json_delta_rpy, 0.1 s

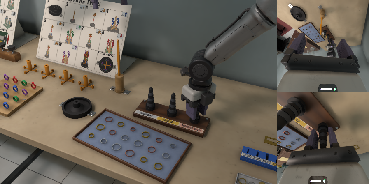R 114 -350 59, 0 0 -100, 77 -64 1, 31. L 279 14 319, -20 -18 -96, 67 -74 0, 94. Base. Camera -669 -430 670, 77 27 -57, 34 -94 0

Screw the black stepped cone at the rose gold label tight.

{"right": {"rotation": {"roll": -0.1, "pitch": 0.2, "yaw": 1.4}}}
